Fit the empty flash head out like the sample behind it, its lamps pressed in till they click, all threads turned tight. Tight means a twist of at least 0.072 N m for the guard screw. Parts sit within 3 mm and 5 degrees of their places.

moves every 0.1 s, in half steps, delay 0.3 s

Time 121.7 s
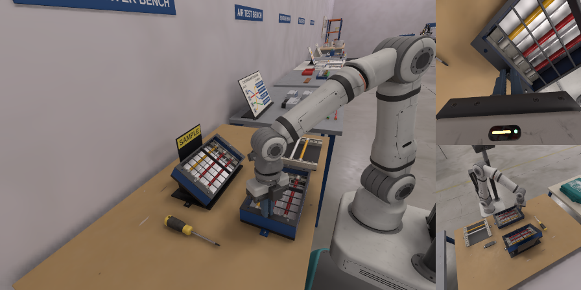C527 R523618363500600499595500531008e605521382

R501498502502610499500
R501498502502610499500
R501498502502612499500
R501498502502612499500
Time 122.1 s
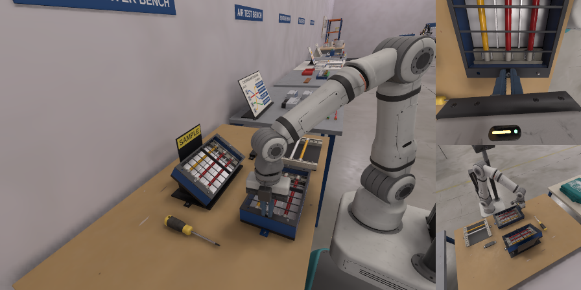C527 R523618363500600500586500450008e605521382

R501498502502612499500
R501498502503612501500
R501498502503612501500
R501496502502612499500
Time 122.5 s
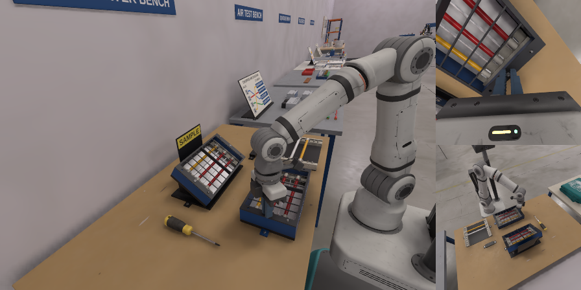C527 R523619363500600500521500402008e605521382

R501496502502612499500
R501496502502610499500
R501496502502610499500
R501496502502612499500
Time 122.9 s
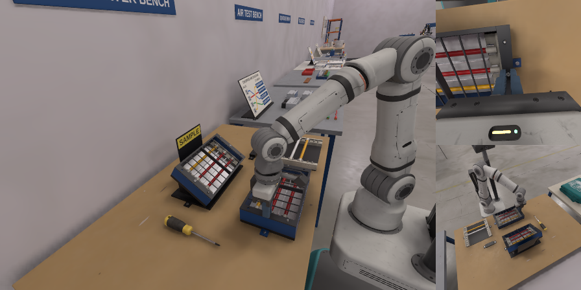C527 R523619363500600500441500419008e605521382

R501496502504612498500
R501498502504612498500
R501498502502612499500
R501498502503610501500
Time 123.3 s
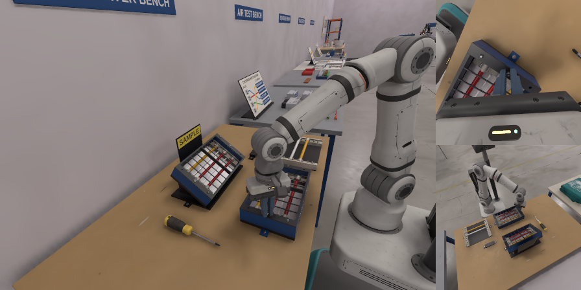C527 R523619363500600500401500490008e605521382

R501498502503610501500
R501496502502604499500
R501496502502566499500
hold
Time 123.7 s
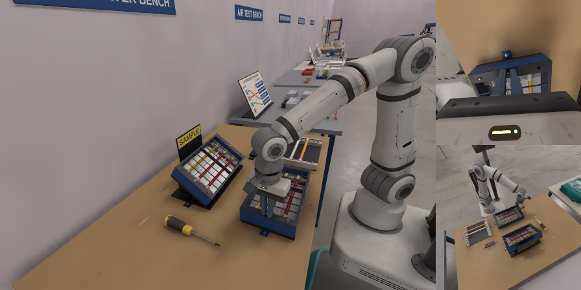C527 R523619363500600500425500567008e605521382

hold
hold
R501496502500500500510
R501496502500500500505
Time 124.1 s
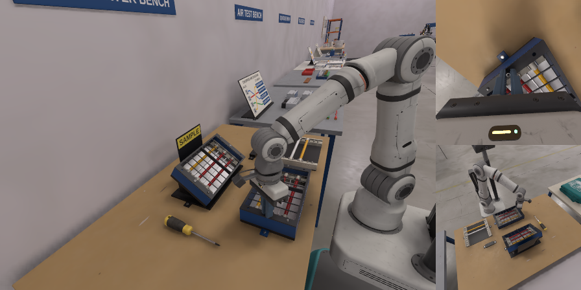C527 R523619363500600500457500590008e605521382

hold
hold
R500500500500474500500
R499502498500430500500
R499500498500398500500
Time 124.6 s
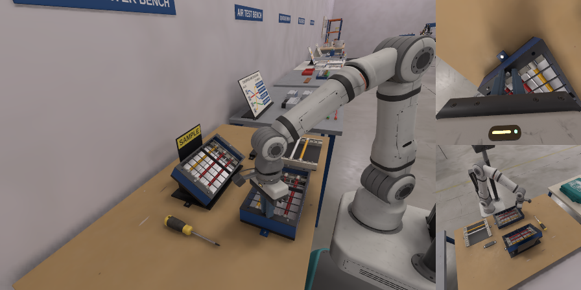C527 R523618363500600500458500591013e606521382

R500500500497390499500
R500500500497390499500
R500500500498388501500
R500498500498388501500
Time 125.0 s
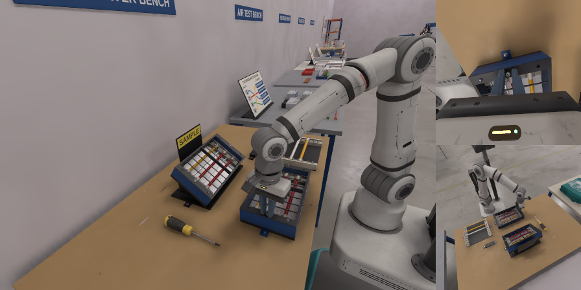C527 R523618363500600501416500555013e605521382

R500498500497390499500
R500500500499390498500
R500500500500388500500
R502500499498388501500
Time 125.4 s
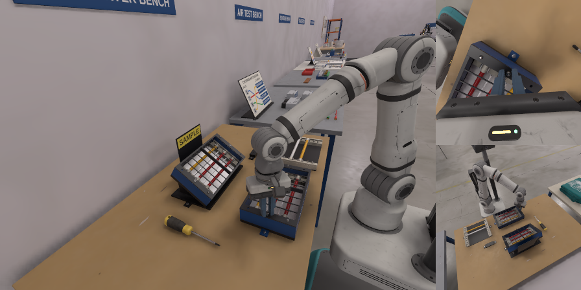C527 R523618363500600500403500475013e605521382

R500500500497388499500
R500500500497390499500
R500500500498390501500
R501500502498388501500
